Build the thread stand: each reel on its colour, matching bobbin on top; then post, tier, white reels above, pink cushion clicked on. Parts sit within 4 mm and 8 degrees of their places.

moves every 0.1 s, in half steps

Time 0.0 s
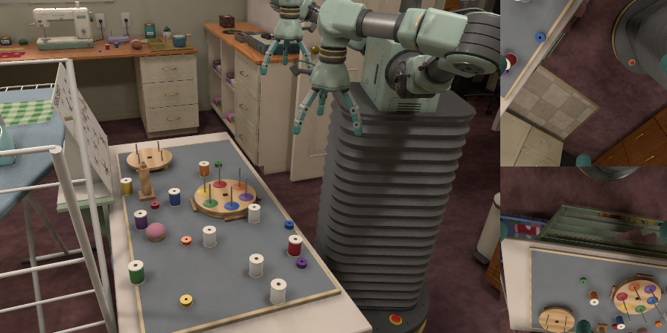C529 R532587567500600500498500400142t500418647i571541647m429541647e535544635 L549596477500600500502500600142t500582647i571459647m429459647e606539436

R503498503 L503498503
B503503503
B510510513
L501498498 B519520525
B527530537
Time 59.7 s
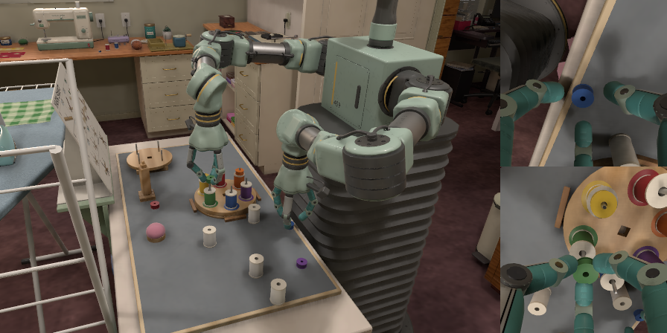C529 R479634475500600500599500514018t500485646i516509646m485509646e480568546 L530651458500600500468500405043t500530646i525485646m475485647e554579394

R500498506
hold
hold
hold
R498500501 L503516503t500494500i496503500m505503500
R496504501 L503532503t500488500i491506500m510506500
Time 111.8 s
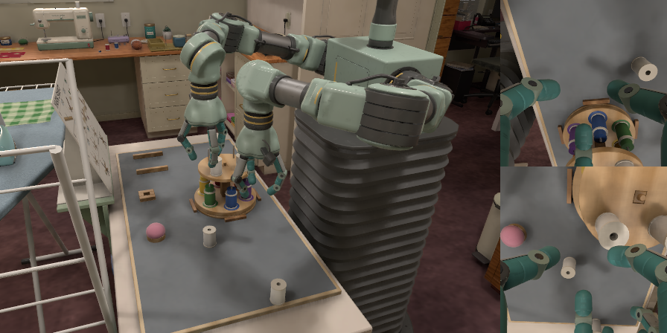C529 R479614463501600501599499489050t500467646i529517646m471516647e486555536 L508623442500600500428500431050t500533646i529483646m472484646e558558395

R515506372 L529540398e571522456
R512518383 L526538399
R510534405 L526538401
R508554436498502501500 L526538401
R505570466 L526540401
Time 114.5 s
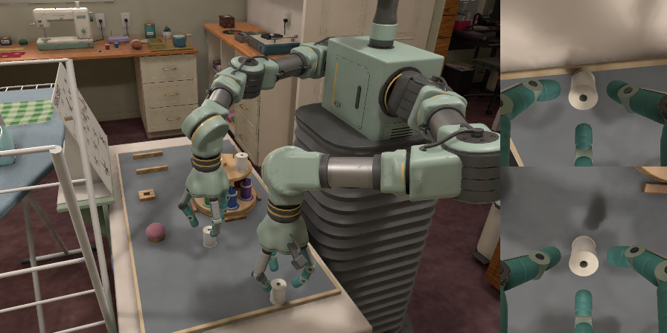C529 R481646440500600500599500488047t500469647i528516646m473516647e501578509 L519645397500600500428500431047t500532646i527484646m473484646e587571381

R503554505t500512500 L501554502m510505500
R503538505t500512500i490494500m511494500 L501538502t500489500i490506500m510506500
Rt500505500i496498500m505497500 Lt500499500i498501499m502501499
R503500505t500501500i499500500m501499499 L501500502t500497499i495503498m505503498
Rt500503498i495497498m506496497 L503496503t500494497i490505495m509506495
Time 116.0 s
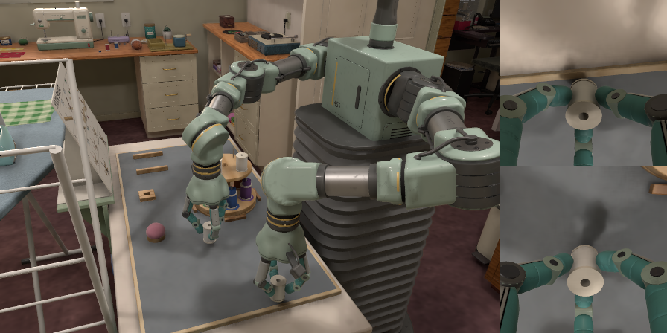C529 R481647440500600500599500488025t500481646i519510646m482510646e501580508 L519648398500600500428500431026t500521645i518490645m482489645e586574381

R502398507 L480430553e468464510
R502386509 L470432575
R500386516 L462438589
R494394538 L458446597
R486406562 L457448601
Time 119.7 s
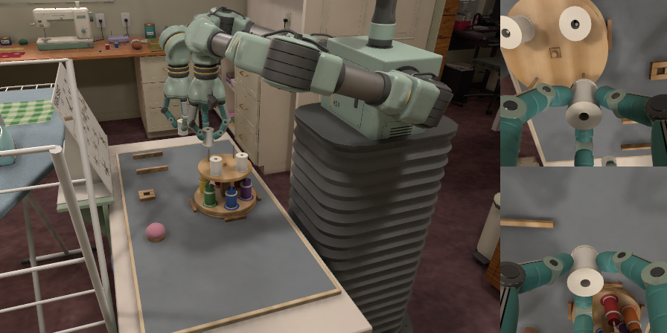C529 R453622533500600500599500487025t500481646i519511646m482510646e481560598 L477611491500600500428500431026t500521645i518490645m482490646e523551438

R502496499t500508497m513495494
hold
hold
L503504503
L503510503
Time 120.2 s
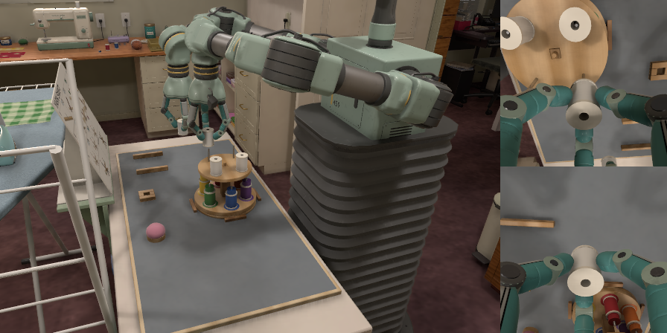C529 R453622533500600500599500487025t500481646i519511646m483511646e481560598 L477611491500600500428500431026t500521645i518490645m482490646e523551438

L503516503i491506496m511505495
L504516501
L504516501
L502518499
L502530499
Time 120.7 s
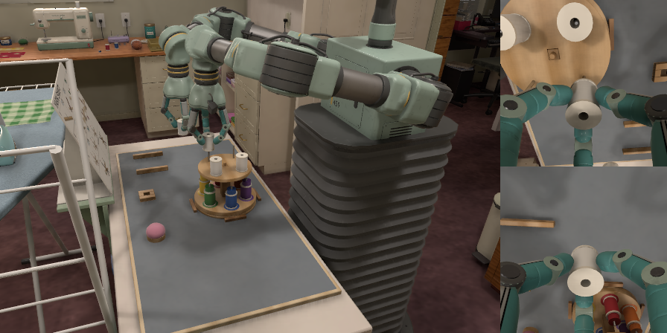C529 R453622533500600500599500487025t500481646i519511646m483511646e481559598 L477615492500600500428500431026t500521645i518490646m482489645e522553438

L502542499
L504546499
L502540499
L502524499
L504510499
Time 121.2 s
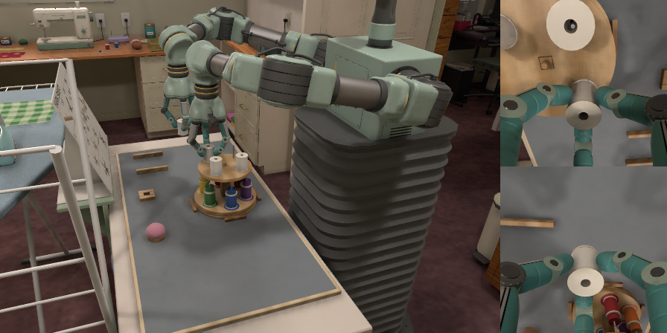C529 R453622533500600500599500487025t500481646i519511646m483511646e481560598 L477623492500600500428500431026t500521645i518490646m482489645e521559437

hold
Li490505496m509506496
hold
hold
L502496499t500496499i495502498m505503498
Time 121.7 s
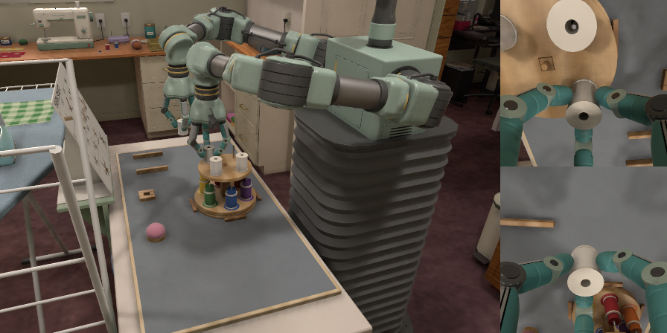C529 R453622533500600500599500487025t500481646i519511646m483511646e481559598 L477624492500600500428500431026t500521645i518490646m482490645e521559437

Rt500506498i488495495m511495495 L502494499t500499500i500501500m501500500
Ri489496495 Lt500502500i502499500m499499500
L504492499t500503500i503499500m498498500
L504474499t500504500i503498500m497498500
L502450499t500508500i507496500m493496500
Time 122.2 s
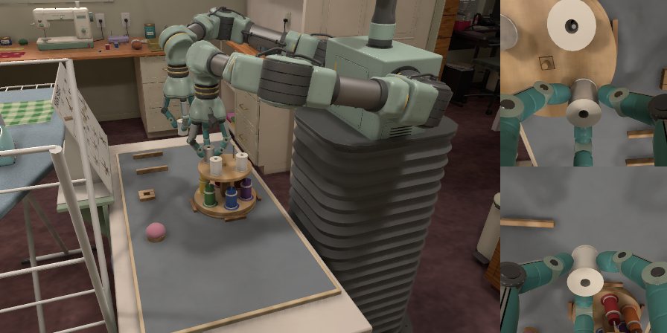C529 R453622533500600500599500487025t500481646i519511646m483511646e481560598 L477623492500600500428500431031t500524646i521489646m480488646e521558437

Rm510495495 L500422494502494501500t500513500i512492500m487493500
R505496497t500506497 L496412484502486501500t500512501
R515494489 L482430458504474501500m492496501
R526488478500504500500 L468464434508464500500i504498501
R543482462500512500500 L456506414511458499500t500502500
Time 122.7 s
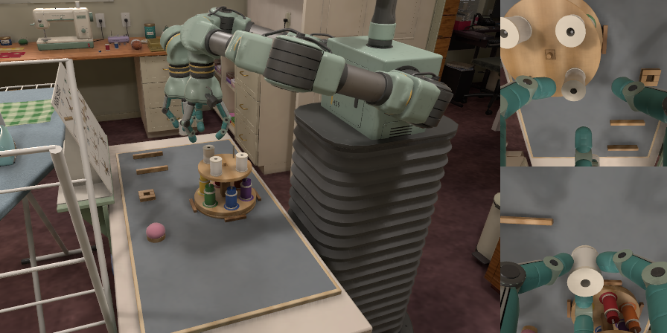C529 R454622533500600500599500487025t500481646i519511646m482511646e481559598 L475609488500600501435501424059t500538647i532482646m468481646e524550435

R557478449500518500500 L452532407513456499500t500501500
R568474437500524500500 L452550407511456499500m499500500
R572472436500526500500 L454554407511456499500
R577470435500528500500 L453554409511456499500
R577470435500528500500 L453554409511456499500
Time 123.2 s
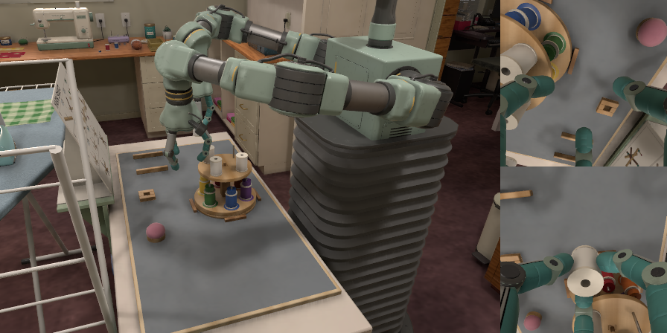C529 R468617520500600500596500471025t500481646i519511646m482511646e479557590 L463618468499599511465510407062t500539647i534481647m466481647e526560427

R577472433500526500500 L453554409511456497500
R577472433500526500500 L455556412509456496500
R575472433500526500500 L456560414510456494500
R575472435500528500500 L458564421510458494500
R572478438501524498500 L467568436507460496500
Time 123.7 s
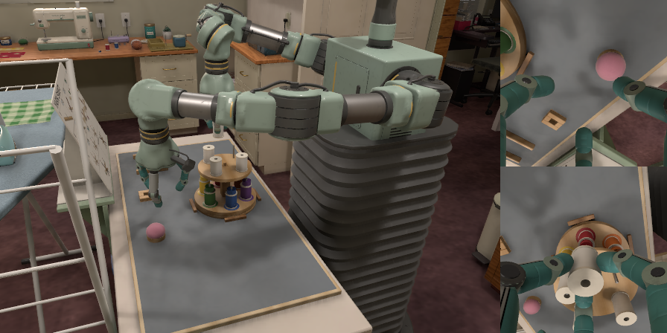C529 R483611506500600500588500452025t500481646i519511646m482511646e479554576 L453631449499598518497518402062t500539647i534481647m466481647e524571427

R566484445501520498500 L477570453505466497500
R550496459500512500500 L489564472502476499500
R534504474 L495552486
R518506488498502499500 L501530496500496500500
hold
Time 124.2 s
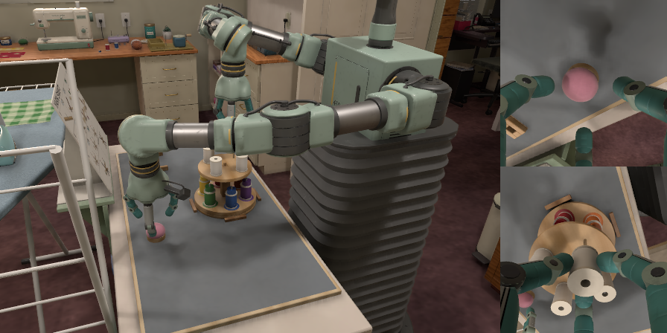C529 R493611497500600500583500444025t500481646i519511646m482511646e479554566 L449644442497598521514521403062t500539647i534481647m466481647e522580430

R504500501 L505502503
hold
hold
hold
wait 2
R501498504 L507496506
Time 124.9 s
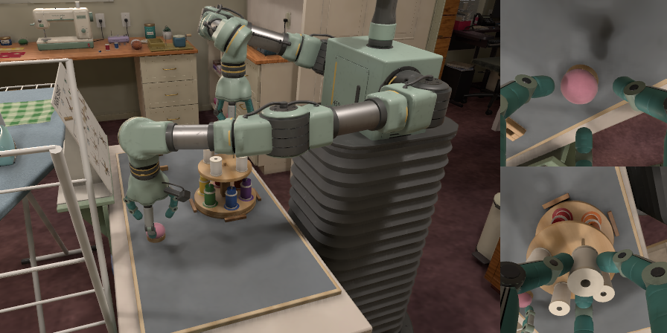C529 R493611497500600500583500444025t500481646i519511646m482511646e479554566 L449644442497598520514521403062t500539647i534481647m466481647e522580430

hold
L507496506
Rt500505498i490496496m511496496 L507496504
hold
hold
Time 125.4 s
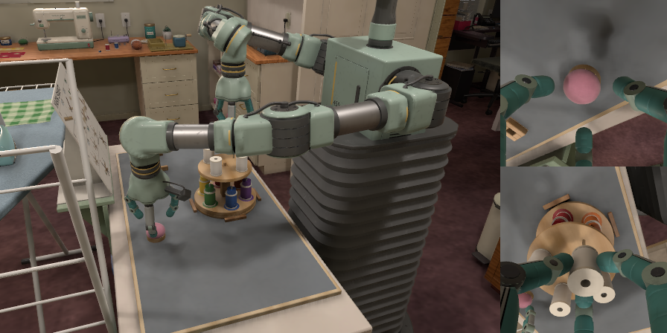C529 R493611498500600500583500444025t500481646i519511646m482511647e479555566 L449644443497598520514521403062t500539647i534481647m466481647e522580429

hold
R502504501 L506526502
R500510500 L506550502
R500514500 L506558502
R502514501 L504542501
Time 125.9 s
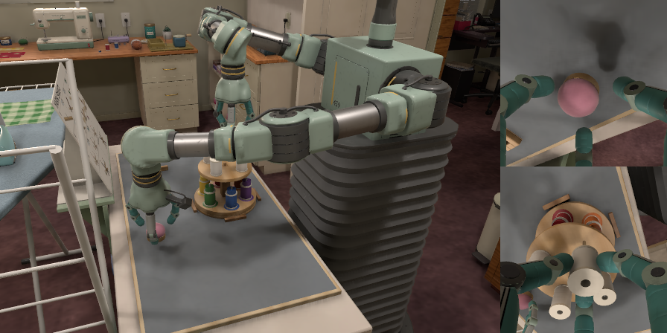C529 R493613498500600500583500444025t500481646i519511646m482511647e478556566 L449651443497598520514521403062t500539647i534481647m466481647e522584430

R502514501
R504518501 L506506502
R503530503
R503542503
R501546502 L506498502
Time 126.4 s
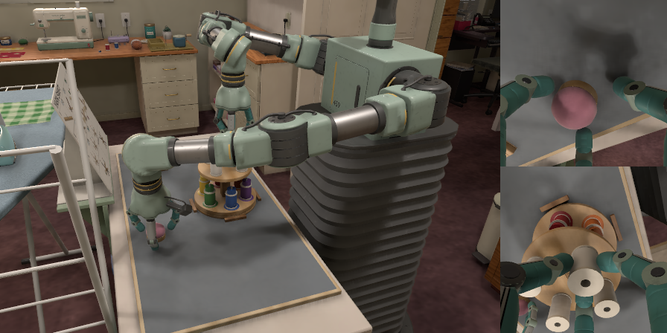C529 R493617498500600500583500444025t500481646i519511646m482511647e477559566 L449653443497598520513521403062t500539647i534481647m466481647e521586431

R502540501
R502524501
hold
hold
hold
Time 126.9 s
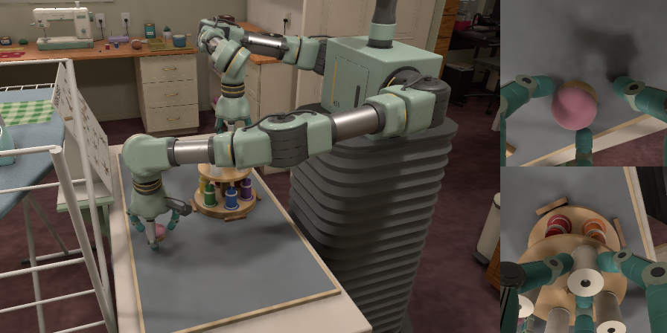C529 R493624498500600500583500444025t500481646i519511646m482511647e477563566 L449654443497598520514521403062t500539647i534481647m466481647e521586431

L506500502t500496500i496502500m504502500
L506502502t500488500i489506500m511506500
Lt500488500i489506500m511506500
L505500503t500488500i488506500m511506500
Lt500488500i500499499m500499499
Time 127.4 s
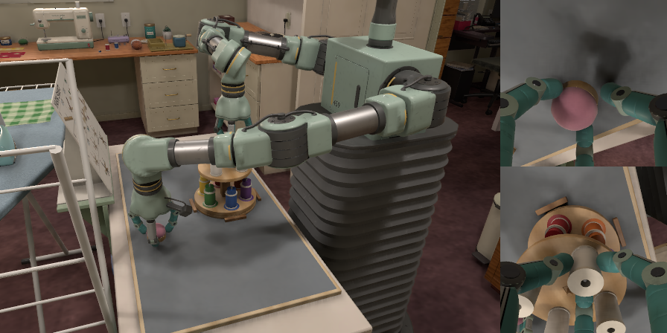C529 R493624498500600500583500444025t500481646i519511646m482511647e477563566 L449654443497598521513521403042t500525647i528486648m472486648e521586431

L506500502t500499499i494502497m506502497
Lt500499498i489504496m511504496
Lt500499497i487506495m513506495
Li487506496
Li487505496m513505496
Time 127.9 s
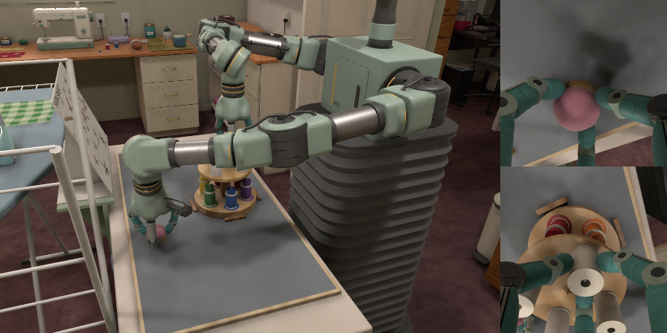C529 R493624498500600500583499444025t500481646i519511646m482511647e477563566 L449654443497598520514521403038t500521644i527488646m473488646e521587431

hold
Lm513503497
Rt500502499i495498498m506498498 L506486502
R502496501t500501500i499500500m501500500 L506464502
R502494501t500499500i501501500m499501500 L511436507500498500500
Rt500497500i502501500m497501500 L517412515500496500500i487503496
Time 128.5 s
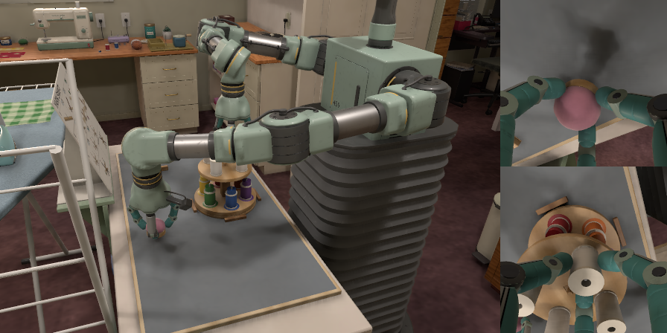C529 R493623497500600500583499444028t500480646i520512646m481512647e477563566 L450648443497598520514521403038t500521644i527489646m473489647e522584430

R504486501t500496500i503502500m497502500 L532400529500494500500
R504470501t500491500i507504500m492504500 L547398543500492500500
R502448507t500490500i508504500m491505500 L561402559500492500500
R500430515t500492500i506503500 L571408570500490500500
R497434536t500495500 L576414575502490499500i487502496
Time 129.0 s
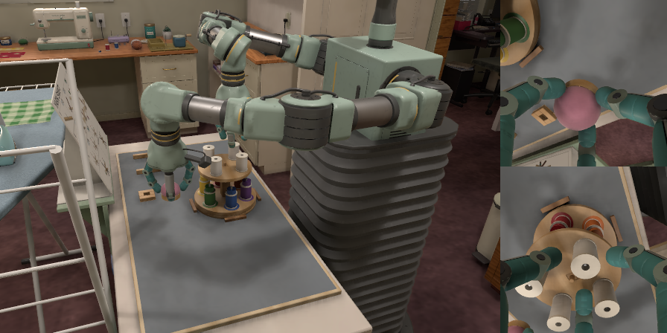C529 R493615499500600500583500444049t500468646i528516646m472517647e478558567 L460628453495598520520520404038t500521644i527488646m473489647e529571419

R492460564 L578418580502490499500
R488494588 L578418580501492498500
R484524601 L576418582500492500500
R485542606 L576418580500492500500
R486550604 L577418578501490498500
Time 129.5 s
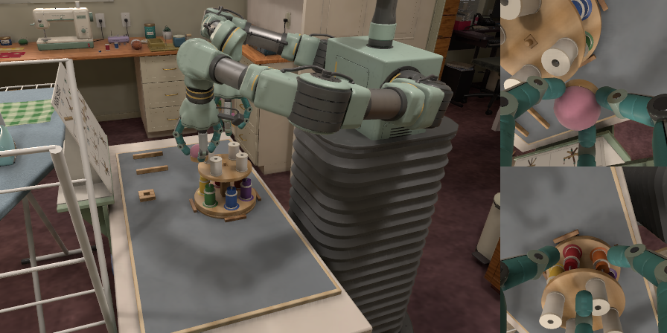C529 R490616517500600499583499444051t500467646i529517646m471517647e478558585 L476611470494598520526520406038t500521644i527488646m473489647e534561415

R488552600 L577426576501492498500
R488556594 L577442576501492498500
R490560580 L566476565500494500500
R492562562 L544520545502494501500
R496556540 L523550523t500499500
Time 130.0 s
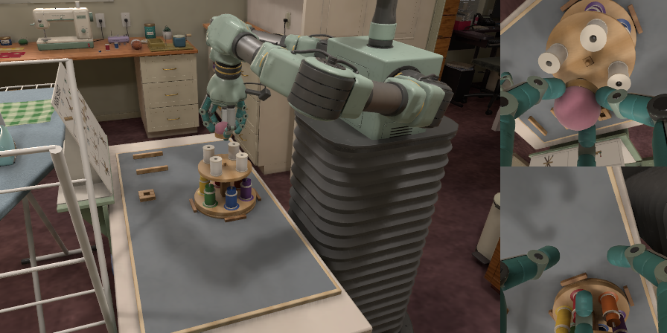C529 R487629535500600499583499444051t500467646i529517646m471517647e481567604 L489605484493598519532520407038t500521644i527488646m473489647e534555416

R499546520 L511556507502496499500
R500532506 L504542499
Lm513502496
R504504501
hold
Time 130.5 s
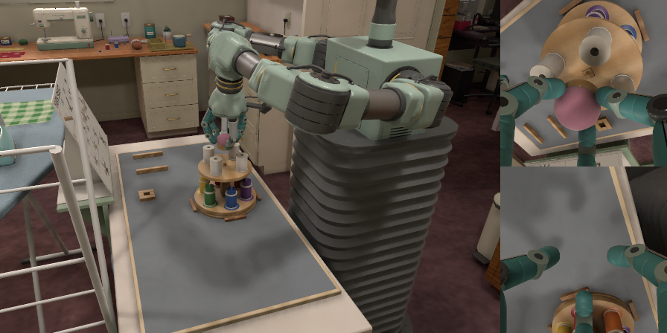C529 R486635537500600500583500445051t500467646i529517646m471517647e482571607 L489612484493598520533521408038t500521645i527488646m473489647e533561415

hold
hold
hold
hold
R503496497 L502498499
R503496497 L501498498
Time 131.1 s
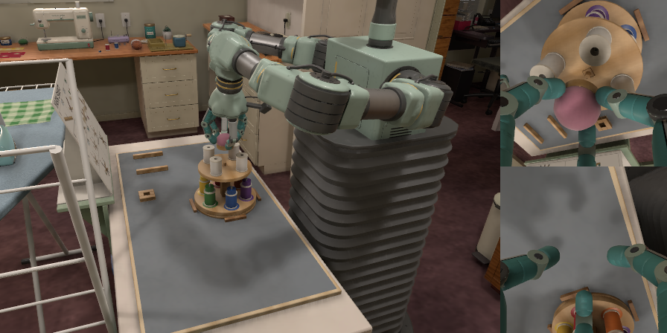C529 R486635537500600500583499444051t500467646i529517646m471517647e482571607 L489612484493598520533521408038t500521645i527488646m473489647e533561415

hold
hold
L502498499
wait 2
L504514501
L504530501
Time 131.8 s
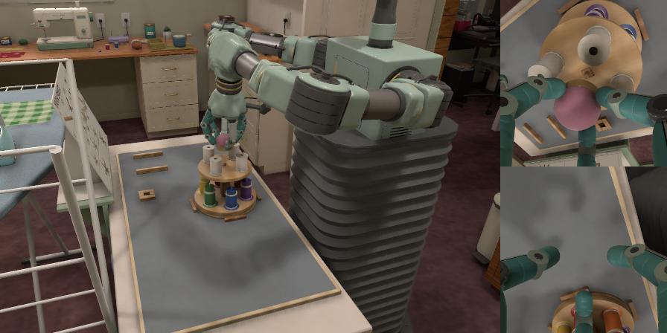C529 R486635537500600500583500444051t500467646i529517646m471517647e482571607 L489613484493598520533521408038t500521645i527488646m473489647e533562415

L504546501
L502548501
L502542501
L502532501
L504520499
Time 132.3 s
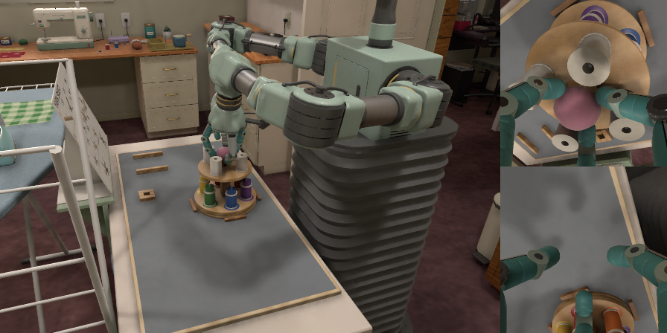C529 R486635536500600500583499444051t500467646i529517646m471517647e482571607 L489623484493598520533521408038t500521645i527488646m473489647e532568415

L504512499
L502508499i487501497
L502506499
L502506499
L502506499i487502496
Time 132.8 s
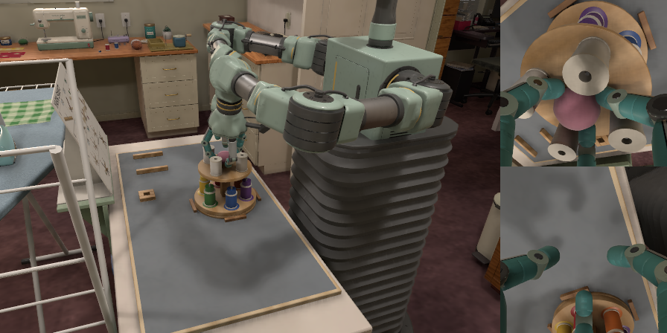C529 R486635537500600500583500444051t500467646i529517646m471517647e482571607 L489625484493598520533521408038t500521645i527488647m473489647e532569414

hold
Li487503496
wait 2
Li493501498m507501498
Lt500499500i499500500m501500500
Lt500502500i501499500m499499500
Lt500503500i502498500m498499500
Lt500505500i503498500m497498500
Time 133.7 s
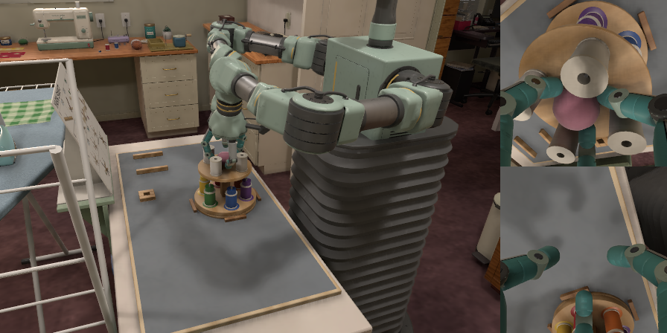C529 R486635537500600500583500444051t500467646i529517646m471517647e482571607 L489625484493598520533521408042t500522645i529487647m471488647e532570414

Lt500511501i506495500m494495500
Lt500511502i504495500m496495500
Lt500509502i501497500m499496500
Lt500505501
Lm501499500
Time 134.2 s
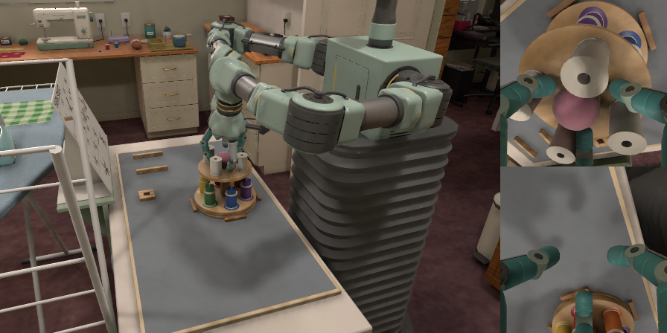C529 R486635537500600500583500444051t500467646i529517646m471517647e482571607 L489625484493598520533521408058t500536647i533482647m467482647e532570414

Li499500500
Lt500501500
L504490499
L505478497
L506462493
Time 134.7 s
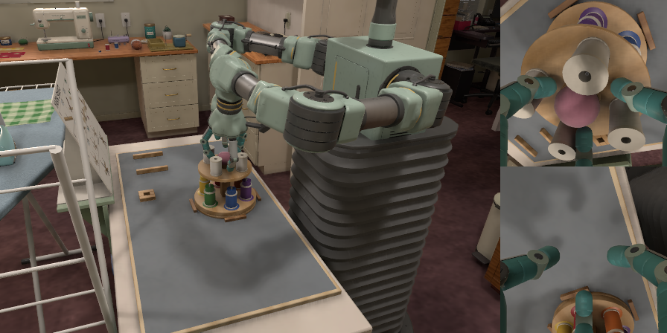C529 R486635537500600500583499444051t500467646i529517646m471517647e482571607 L489624484493598520533521408058t500537647i532482647m468482647e532569414

L505450489
L504452491
L506468493
hold
hold
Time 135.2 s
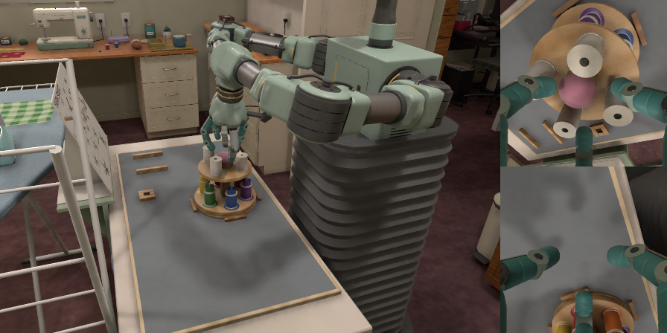C529 R486635537500600500583500444051t500467646i529517646m471517647e482571607 L489617483493598520533521408058t500537647i532482647m468482647e534565414

L502498501
hold
L501496502498500499500t500496500i495502500m504502500
L500492508488500497500t500488500i489506500m511506500
L498488516477500492500t500488500i489506500m511506500
L496490522470500490500t500488500i488506500m511506500
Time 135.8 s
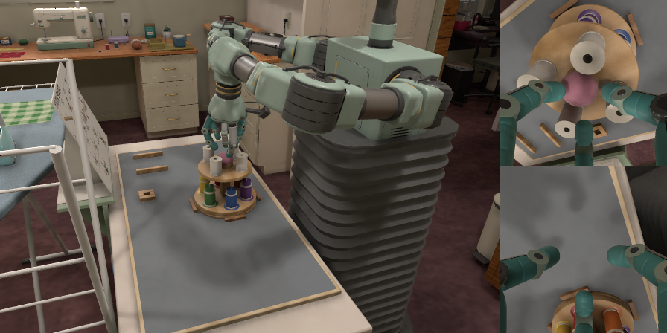C529 R487635536500600500583500444051t500467646i529517646m471517647e482571607 L489616484496599512533513407037t500526647i523487647m477487647e532562417

L496496524470500490500t500491500i492505500m509505500
L497504518477500494500t500491497i488507495m512506495
L500508508t500497500i496502500m503501500
L502512501496500499500t500495498i492504497m507504497
L505514497t500485493i482510489m518511489
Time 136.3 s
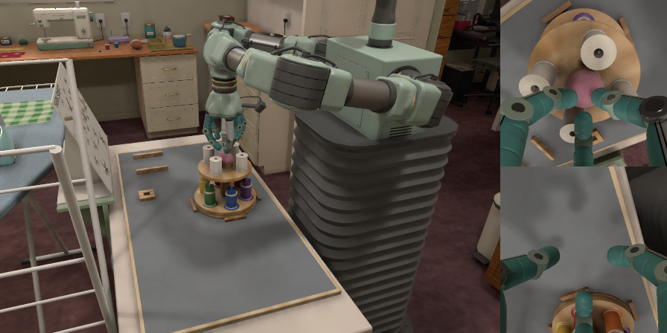C529 R486635537500600500583499444051t500467646i529517646m471517647e482571606 L488618487500600500533500406013t500516645i511493645m488493645e526556427

L505514497t500498500i497502499m502501499
L504514499t500492497i489506494m510506495
L502516499t500506504i508495505m493495505
L502518499t500505503
L502522499i509494505m492494505
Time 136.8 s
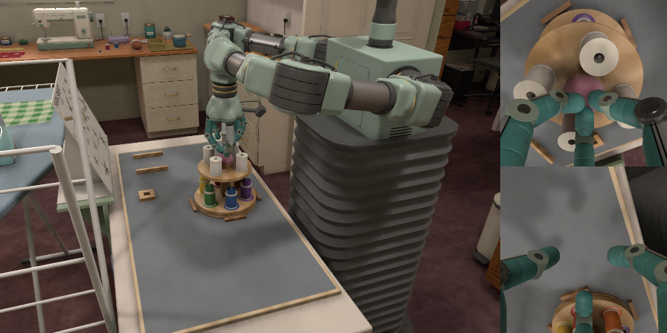C529 R487634537500600500583500444051t500467646i529517646m471517647e482571607 L488620486500600500534500406005t500514646i508496643m493497642e526558427

L502528499i509494505m491494505
Li510493505m490493506
L501526496i511492506m489491507
L501526496i512490507m487490508
Lt500501500i513490508m486489509
Li514489509m484488510
Li516488509m482487510
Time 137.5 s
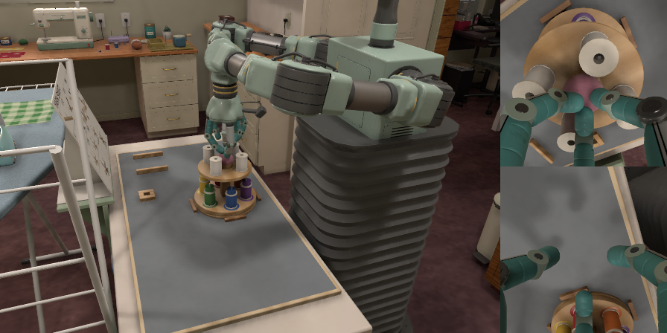C529 R487635537500600500583500444051t500467646i529517646m471517647e482571606 L488620486499600500534500406006t500516646i508496642m493496642e526559427

Li517487509m481486510
Li518487510m479485511
L502520499t500504500i524484509m473482510
L502506499i526483509m471482510
L502484499t500503500i524485506m469482509
L502456499i501500499m471482508
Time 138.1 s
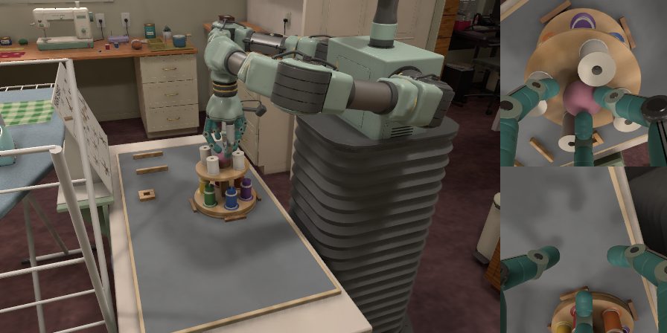C529 R487635537500600500583500444051t500467646i529517646m471517647e482571606 L488619486499600500534500406037t500520646i531480652m481489647e526558427

L504448501i488509496m478485505
L504452501i486510495m509506497
Li490507496m518512495
Li495503498m519512495
hold
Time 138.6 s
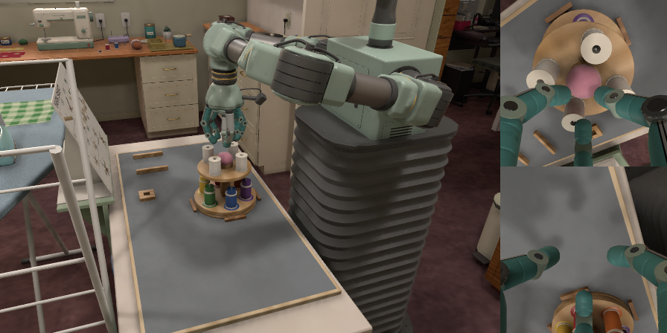C529 R487634537500600500583500444051t500467646i529517646m471517647e482571607 L488612486500600500533500406029t500520647i518489647m478487648e527553428

L502498499i499501500m505503498
hold
hold
hold
hold
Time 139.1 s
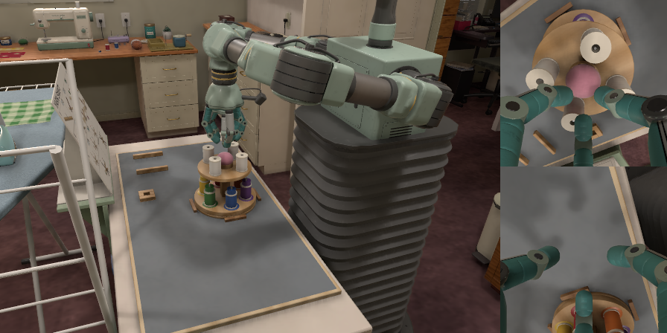C529 R486635537500600500583499444051t500467646i529517646m471517647e482571607 L488612486500600500534500406024t500520646i517490647m483490646e527553428

L513494481500502500500t500506500i505497500m495498500
L525490461500506500500t500514500i512493500m488493500
L542486434500510500500
L555482415500516500500
L565478401500518500500
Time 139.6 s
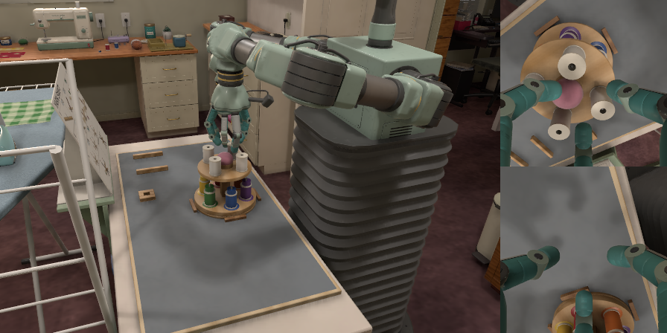C529 R486635537500600500583499444051t500467646i529517646m471517647e482571607 L493610478500600500529500404050t500533647i528484647m472484646e533552419

L568478396500520500500
L568478396500520500500
L568480398500520500500
L565482401500520500500
L561486408500518500500
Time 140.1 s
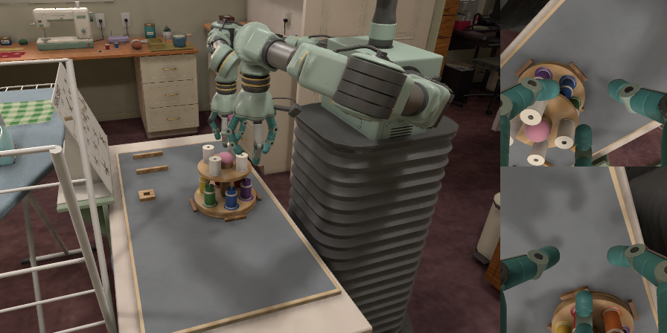C529 R486635536500600500583499444051t500467646i529517646m471517647e482571607 L507606456499600500514500401052t500534646i529483647m471483646e552550401

L548496428
L533506451499506498500
L519510476
hold
L504500499500500500500
